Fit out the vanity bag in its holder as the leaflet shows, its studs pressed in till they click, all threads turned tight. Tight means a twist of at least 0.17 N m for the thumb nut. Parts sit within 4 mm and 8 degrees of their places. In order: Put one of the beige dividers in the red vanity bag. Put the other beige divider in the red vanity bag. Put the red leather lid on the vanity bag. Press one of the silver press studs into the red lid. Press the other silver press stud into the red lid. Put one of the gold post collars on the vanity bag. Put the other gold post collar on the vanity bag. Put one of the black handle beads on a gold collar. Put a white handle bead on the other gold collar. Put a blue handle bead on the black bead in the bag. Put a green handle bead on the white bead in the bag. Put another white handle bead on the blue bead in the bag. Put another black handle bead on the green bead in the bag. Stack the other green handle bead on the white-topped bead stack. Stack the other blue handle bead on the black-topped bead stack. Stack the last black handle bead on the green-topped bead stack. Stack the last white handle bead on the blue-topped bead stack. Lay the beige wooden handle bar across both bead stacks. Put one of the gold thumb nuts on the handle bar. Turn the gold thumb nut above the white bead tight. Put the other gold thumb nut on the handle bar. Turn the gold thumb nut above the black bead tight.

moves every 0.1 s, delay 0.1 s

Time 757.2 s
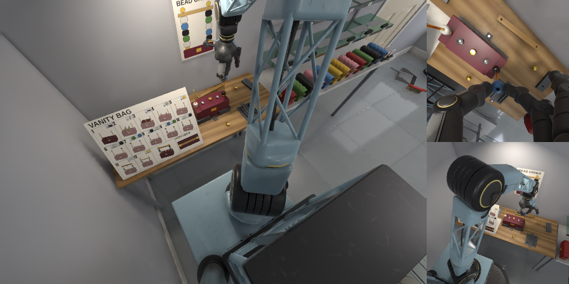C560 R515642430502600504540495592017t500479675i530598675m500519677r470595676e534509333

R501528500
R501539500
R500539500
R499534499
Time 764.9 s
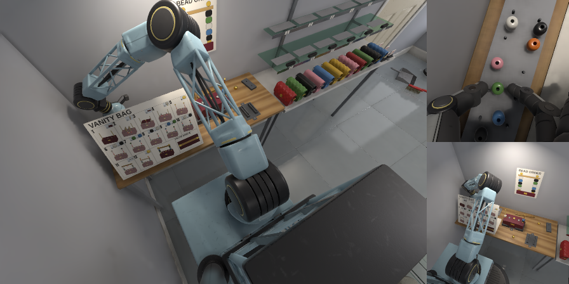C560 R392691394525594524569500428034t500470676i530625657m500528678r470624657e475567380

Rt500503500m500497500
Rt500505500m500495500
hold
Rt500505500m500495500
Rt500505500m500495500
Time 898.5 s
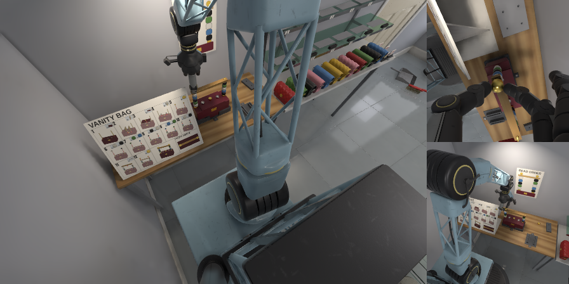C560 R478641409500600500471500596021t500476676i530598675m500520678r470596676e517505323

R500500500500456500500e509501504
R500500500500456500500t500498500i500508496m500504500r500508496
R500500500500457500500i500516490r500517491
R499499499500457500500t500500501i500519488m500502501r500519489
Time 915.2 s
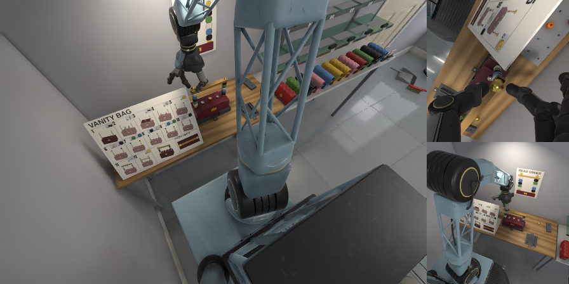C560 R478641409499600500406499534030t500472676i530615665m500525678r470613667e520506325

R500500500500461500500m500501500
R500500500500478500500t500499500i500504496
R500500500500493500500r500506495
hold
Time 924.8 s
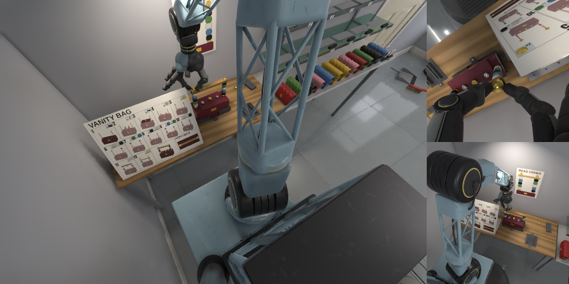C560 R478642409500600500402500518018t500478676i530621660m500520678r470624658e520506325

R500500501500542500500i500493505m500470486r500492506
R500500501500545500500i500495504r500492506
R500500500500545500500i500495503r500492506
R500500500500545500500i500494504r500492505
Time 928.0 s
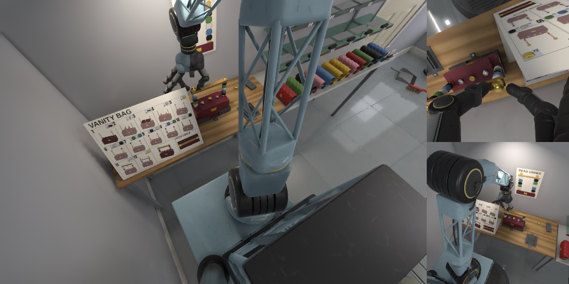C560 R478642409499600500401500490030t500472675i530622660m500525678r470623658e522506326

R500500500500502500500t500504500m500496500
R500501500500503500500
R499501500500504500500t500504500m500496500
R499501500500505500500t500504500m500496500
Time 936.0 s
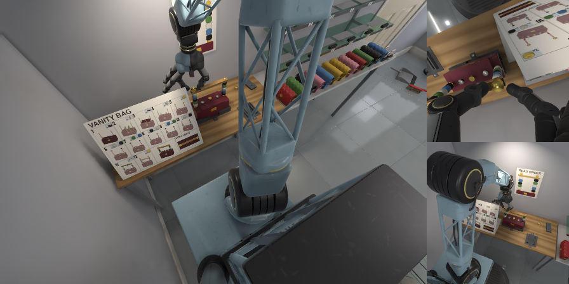C560 R478641409499600500400499490031t500472675i530624657m500526678r470624657e522506325

Rt500499500
R500500500500501500500t500502500m500497500
R500501500500502500500t500504500m500496500
R500501500500504500500m500496500
R499501500500505500500m500496500
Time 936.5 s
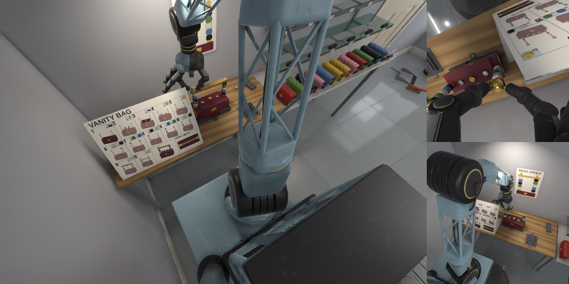C560 R478642409499600500400499494025t500474675i530625657m500523678r470624657e522506325

R500501500500507500500t500504500m500496500
R500500501500512500500m500496500
R500500501500521500500t500498500m500496500
R500500500500529500500t500502499i500499501m500494498r500499501
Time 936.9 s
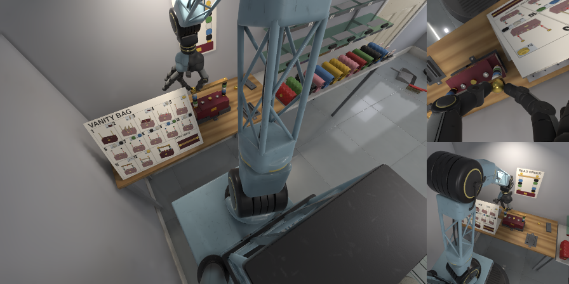C560 R478642409499600500400499507021t500476675i530625657m500520678r470624657e521506325

R500500500500537500500t500511496i500494505m500483493r500496504
R501500500500542500500t500519493i500493506m500473487r500493506
R501500500500544500500t500520492i500492506m500472486r500492506
R500500500499545500500t500520492i500492506m500471486r500492506
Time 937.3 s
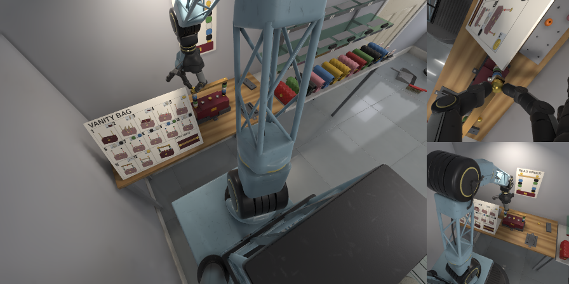C560 R478642409499600500419499559017t500478675i530619661m500517677r470620661e519506325

R500500500499545500500i500492506r500492506
R500500500500545499500i500492505r500492505
R500500500500545499500i500492505r500492505
R500500500500544500500i500492505r500492505
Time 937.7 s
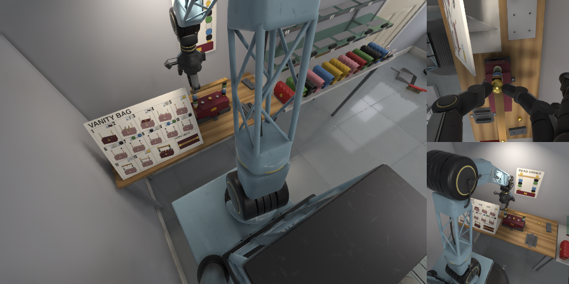C560 R478642410500600500472500596016t500478675i530610668m500518677r470610668e517506324

R500500500500539500500i500492505r500492505
R500500500500523500500i500492505r500492505
Ri500492504r500491504
hold
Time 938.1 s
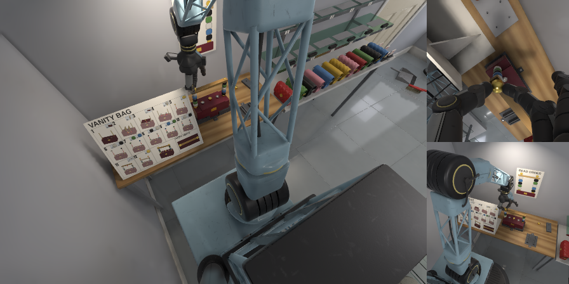C560 R478642410500600500517500599016t500478675i530599674m500518677r470599674e515506323

hold
R500500500500497500500t500512496m500481492
R500499500500493500500t500503499i500501499m500495498r500502499
R500499500500486500500t500499500i500502499m500501500r500503499
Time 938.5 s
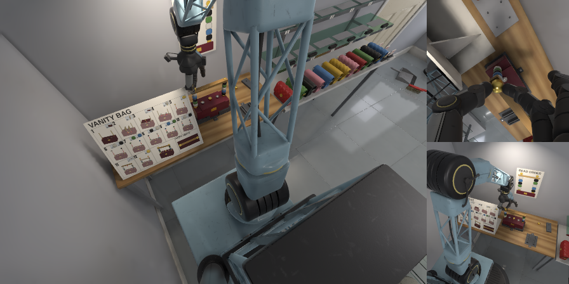C560 R478642410500600500512500599017t500478675i530596676m500518677r470595675e515506323

R500499500500479500500
R500499500500469500500t500499500
R500499500500460500500m500501500
R500500500500457500500t500496500m500503500
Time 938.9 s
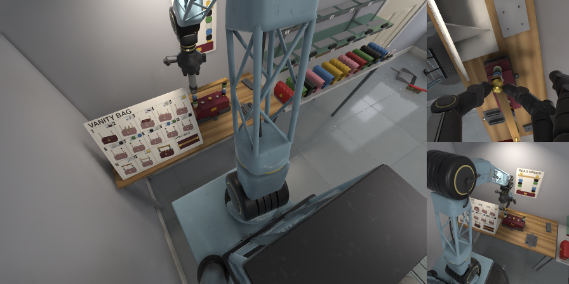C560 R478642410500600500477500597020t500476675i530598675m500520677r470598674e516506323

R500500500500456500500m500504500
R500500500500456500500m500502500
R499500499500456500500i500512493m500503500r500513493
R500500499500456500500i500516490m500503500r500519488
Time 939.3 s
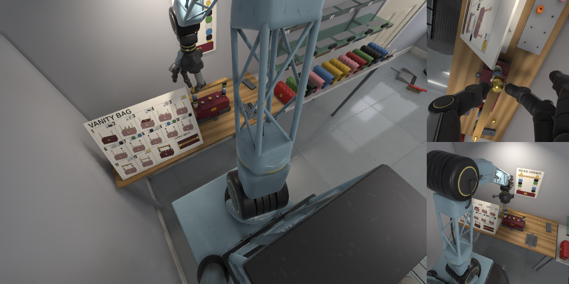C560 R478641410500600500423500564027t500473675i530599674m500523678r470599674e518506324

R500500500500457500500i500516490r500519488
R500500500500457500500t500499501i500513491r500514489
R500500500500459500500i500510493r500509493
R500500500500474500500i500509493r500506495
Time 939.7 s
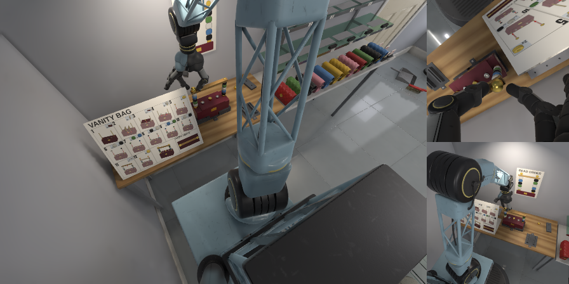C560 R478642409500600500400500506030t500472676i530617663m500526678r470620661e520506325

hold
R500500500500499500500
hold
hold
R500500500500501500500t500502500m500499501
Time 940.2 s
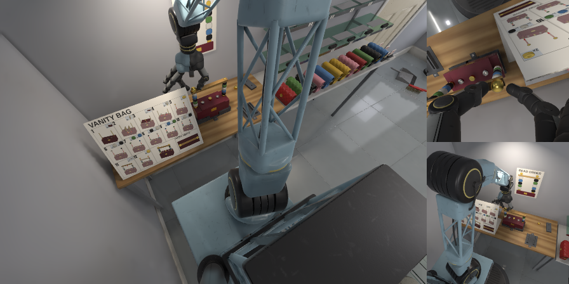C560 R478642409500600500400500490031t500472676i530624657m500526678r470624657e521506325

R500501500500502500500t500506500m500496501
R500501500500504500500
R500501500500505500500t500506500m500494500
R500501500500508500500t500506500m500494500
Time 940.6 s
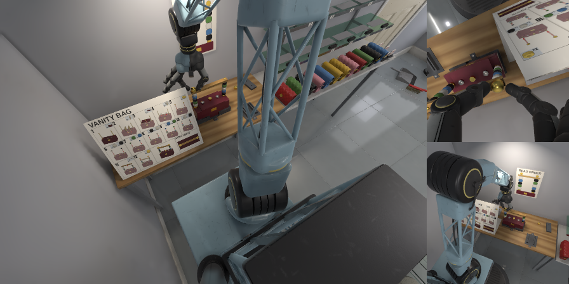C560 R478642409500600500400500493025t500475676i530624657m500523679r470624657e521506325

R500500500500512500500t500501500m500494500
R499500500500520500500t500504498m500494497
R500501500500529500500t500512495i500495504m500482492r500495504
R500501500500537500500t500520491i500493506m500472486r500493506
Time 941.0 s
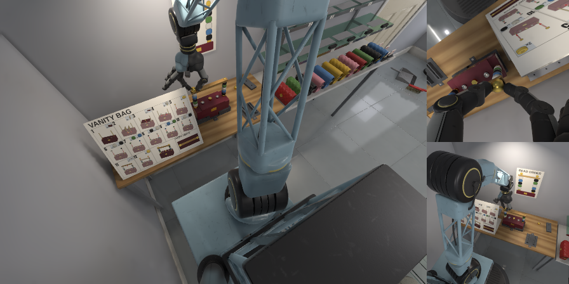C560 R478642409500600500401500512020t500477677i530624657m500520679r470624657e520506325

R500500500500542500500t500522490i500493506m500470485r500493506
R500500500500545500500t500521491i500492506r500492506
R500500500500545500500i500492506r500492506
R500500500500545500500i500492506r500492506
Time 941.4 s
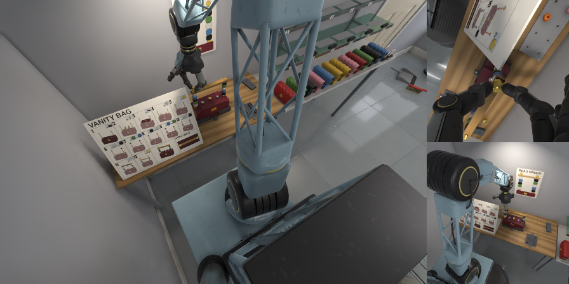C560 R478642410500600500430500571016t500479675i530615665m500518677r470615664e517506324

R500500500500545500500i500492505m500471486r500492505
R500500500500545500500i500492505r500492505
R500500500500544500500i500493504r500492505
R499500500500539500500i500493504r500492504
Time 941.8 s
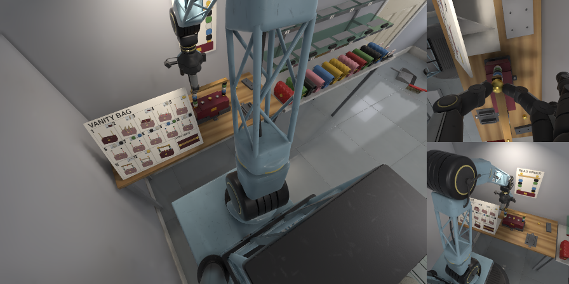C560 R478642410500600500480500598016t500479675i530607671m500518677r470607670e515506323

R499500500500523500500
R499500500500508500500
Ri500497501r500495502
hold
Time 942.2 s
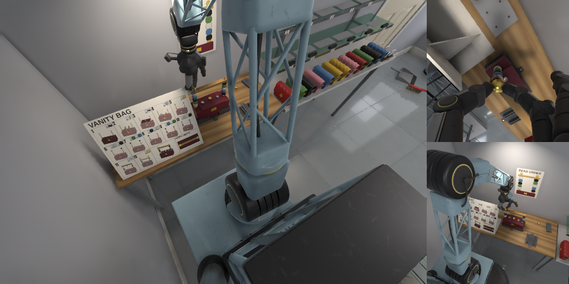C560 R478642409500600500517500599016t500479675i530600674m500518677r470599674e514506323

R499500500500498500500t500514495m500480492r500498501
R499499500500496500500t500503499i500502500m500495499r500502499
R500499500500491500500t500499500i500502499m500501500r500503499
R500499500500484500500
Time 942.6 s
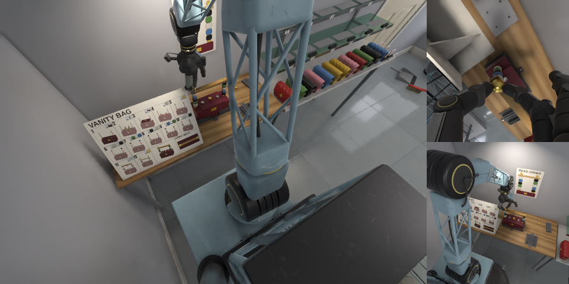C560 R478642409500600500514500599018t500478676i530600675m500519678r470597675e514506322

R499499500500476500500t500499499m500500499
R499499500500466500500t500499500m500500499
R500500500500459500500t500497500m500503500
R501500500500456500500t500495500i500511494m500506500r500511494
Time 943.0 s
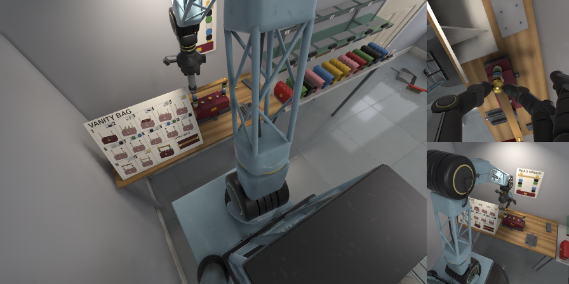C560 R478642409500600500474500597021t500476675i530600674m500520677r470599675e516506323

R500500500500456500500t500495500i500517489r500516490
R500500500500457500500t500497500i500518488r500519487
R500500500500457500500t500499500i500514489r500515489
R500500500499456500500i500509493r500511492
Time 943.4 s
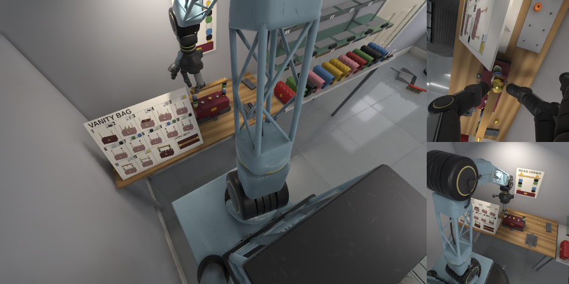C560 R478642409500600500426500568031t500472676i530614665m500526677r470613666e518506324

R500500499499456500500i500506495r500507495
R500500500500456500500
R500500500500462500500r500501499
R500500500500478500500i500501499r500501499e507500503
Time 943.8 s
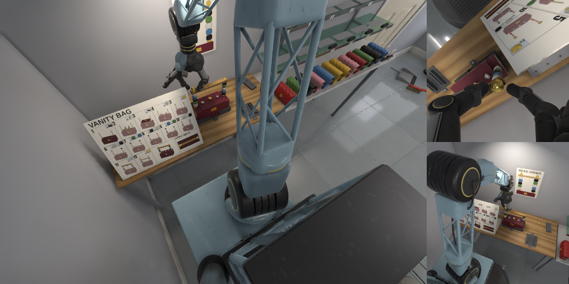C560 R478642409500600500400500510031t500472676i530623658m500526677r470624658e520506325

R500500500r500502498
hold
hold
Rt500502500m500499500r500502498
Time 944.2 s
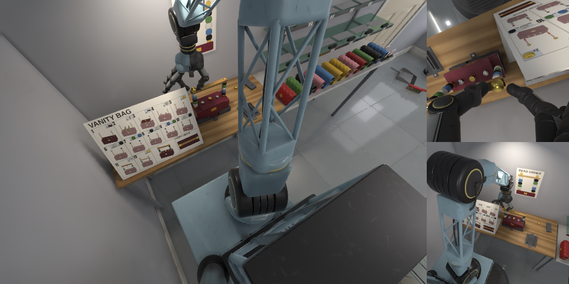C560 R478642409500600500400500490031t500472676i530624657m500526677r470623659e522506326

R500501500500502500500t500504500m500496500
R500501500500504500500t500504500
R500501500500505500500t500504500
R500500500500508500500t500504500m500496500
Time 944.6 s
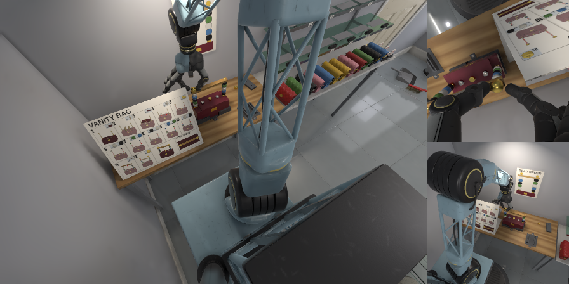C560 R478642409500600500400500493026t500474676i530624657m500523678r470622659e522506326

R500500499500512500500t500504500
R499500500500520500500t500499500m500496500
R499500500500529500500m500496501
R500500500500537500500t500504499i500500501m500495499r500502498
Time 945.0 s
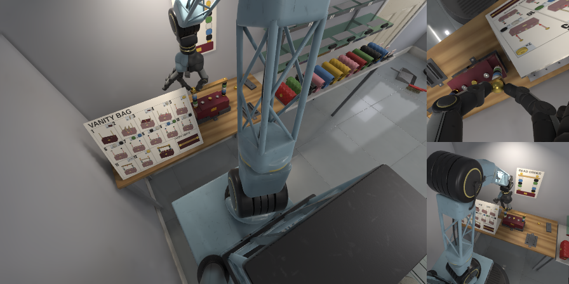C560 R478642409500600500401500512021t500476676i530624657m500520678r470622659e521506326

R501500500500542500500t500514496i500495505m500485494r500499501
R501500500500544500500t500521492i500493506m500474487r500495504
R500500500500545500500t500521491i500491507m500471485r500492506
R500500500500545500500t500521491i500491507m500470485r500491507
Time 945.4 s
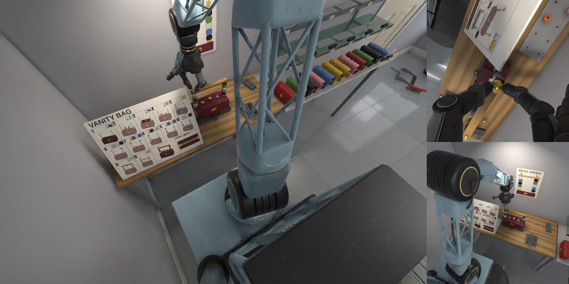C560 R478642409500600500424500565017t500478676i530621661m500518678r470620661e518506325

R500500500500545500500i500494505r500492506
R500500500500545500500i500497502r500492505
R500500500500545500500r500495503
R500500500500539500500i500499501r500496502
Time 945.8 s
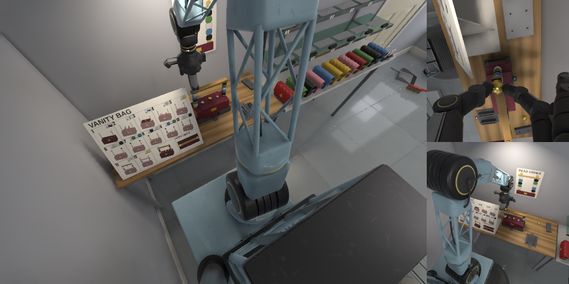C560 R478642409499600500480500598016t500479675i530609669m500518677r470610669e516506323

R500500500500523500500i500497502r500494503
hold
Ri500498501r500494503
Rr500494503
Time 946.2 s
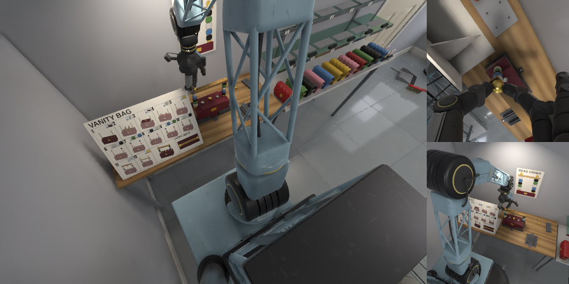C560 R478642409499600500517500599016t500479675i530606671m500518677r470601673e514506323

R500500500500499500500t500514495m500480491r500497502
R500499500500496500500t500503499m500495498r500502499
R500499500500492500500t500499500m500501500r500504498
R500499500500485500500
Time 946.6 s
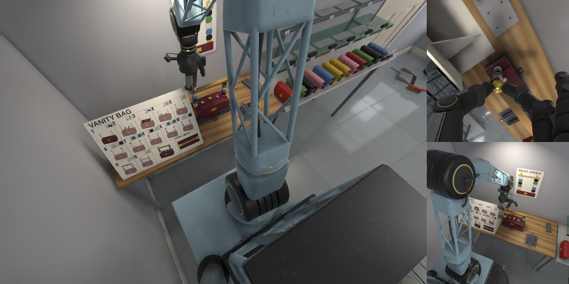C560 R478642409499600500513500599018t500478676i530606671m500519678r470600674e515506323

R500499500500477500500t500499500
R500499500500467500500t500499500m500500499
R500499500500459500500t500496500m500503500
R500500500500456500500t500494500i500508495m500506500r500509494
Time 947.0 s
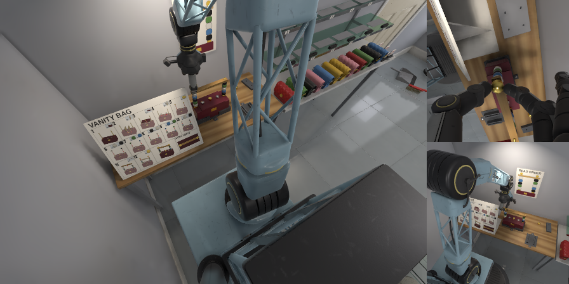C560 R478642409500600500474500597021t500476676i530606671m500520677r470602673e516506323

R500500500500456500500i500513491r500515490
R500500500500457500500t500498500r500516489
R500500499500457500500r500513491
R500500499500456500500i500505495r500509493
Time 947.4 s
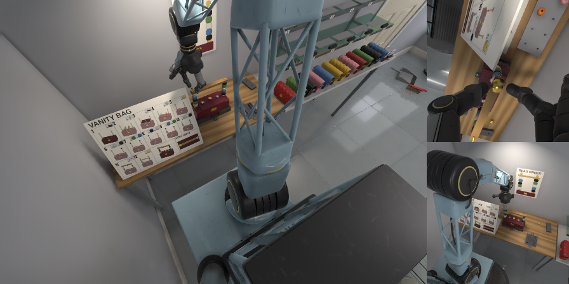C560 R477642409500600500417500555031t500471676i530618663m500526678r470619662e519506324

R500500500500456500500i500505495r500506495
R500500500500456500500
R500500500500462500500i500503497r500503497
R500500500500478500500i500503497
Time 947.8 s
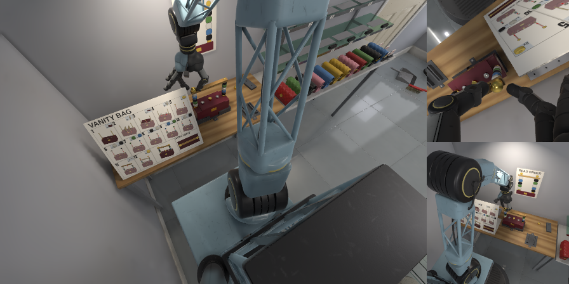C560 R477642409500600500400500497031t500472676i530617663m500526678r470622659e521506325

R500500500
Ri500505496r500504496
hold
Rt500502500i500509492m500498500r500503497
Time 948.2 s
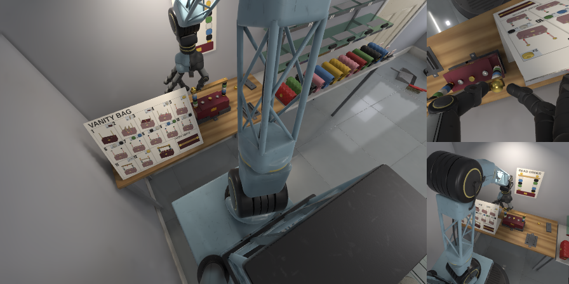C560 R477642409500600500400500490031t500472676i530617664m500526678r470622660e521506325

R500501500500501500500t500505500m500496500
R501501500500502500500
R501501500500504500500t500505500m500496500
R500501500500505500500t500505500m500496500
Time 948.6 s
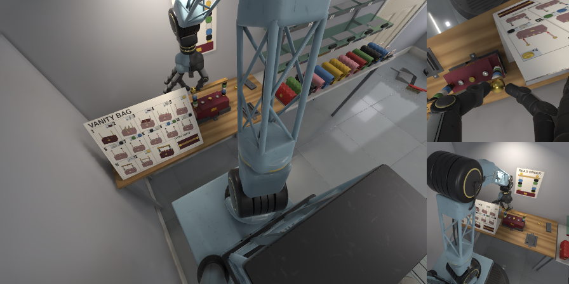C560 R478642409500600500400500494023t500476676i530621660m500522678r470621660e521506325

R500500500500508500500t500501500m500496500
R500500500500513500500t500499500m500496500
R500500500500522500500t500505498i500503497m500494498r500503497
R500501500500531500500t500514495i500499500m500482493r500499500
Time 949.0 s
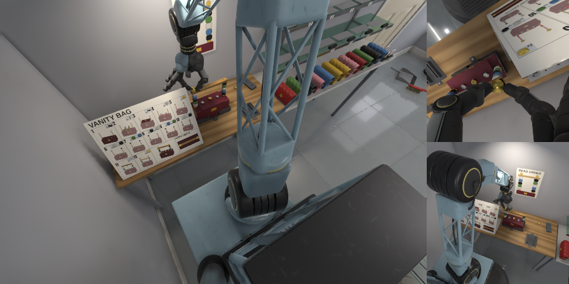C560 R478642409500600500400500508021t500476676i530621660m500520678r470621660e521506325

R500500501500539500500t500521492i500496503m500472487r500496503
R500500501500543500500t500521491i500494505m500471486r500494505
R500500501500545500500i500495504m500471486r500495504
R500500500500545500500t500520492i500496503r500496503
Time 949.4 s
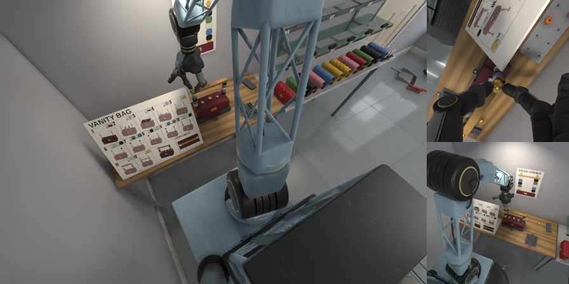C560 R478642409500600500421500561016t500479675i530613667m500518677r470613667e518506325

R500500500500545500500i500496502
R500500500500545500500i500497502r500497502
R501500500500545500500
R501500500500544500500i500495503r500498501
